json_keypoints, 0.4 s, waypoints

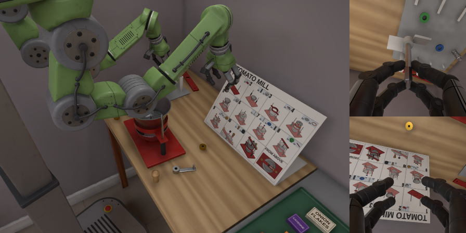R 524 -303 303, 31 0 -95, 0 100 0, 43, tips 19 -29 146, 18 30 146, -18 30 146, -18 -30 146. L 604 71 197, 34 1 -94, -2 100 0, 6, tips 19 11 146, 18 -11 147, -18 -6 146, -18 4 146. Base. Camera -143 -701 794, 55 52 -65, 69 -73 0
{"right": {"points": [486.5, -302.6, 416.9, 523.5, -334.3, 302.7, 523.7, -270.8, 302.8], "thumb": [18.5, -29.5, 146.2], "index": [18.4, 30.0, 146.4], "middle": [-18.4, 30.0, 146.3], "ring": [-18.4, -29.6, 146.3]}, "left": {"points": [563.1, 70.1, 309.4, 604.2, 83.9, 196.8, 604.7, 58.2, 196.7], "thumb": [19.0, 11.1, 146.1], "index": [18.4, -10.6, 146.5], "middle": [-18.4, -5.9, 145.6], "ring": [-18.4, 4.0, 146.1]}, "base": [0.0, 0.0, 0.000]}

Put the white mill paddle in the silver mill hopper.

{"right": {"points": [486.5, -302.8, 416.8, 523.6, -334.5, 302.6, 523.8, -271.0, 302.7], "thumb": [18.5, -30.2, 146.4], "index": [18.4, 30.3, 146.4], "middle": [-18.4, 30.4, 146.4], "ring": [-18.4, -30.5, 146.4]}, "left": {"points": [478.2, -21.6, 395.1, 518.5, -12.9, 282.0, 517.7, -32.9, 281.9], "thumb": [18.9, -7.8, 136.3], "index": [18.4, 17.7, 130.2], "middle": [-18.4, 19.5, 130.3], "ring": [-18.4, -22.9, 129.3]}, "base": [-0.1, 0.0, 0.000]}
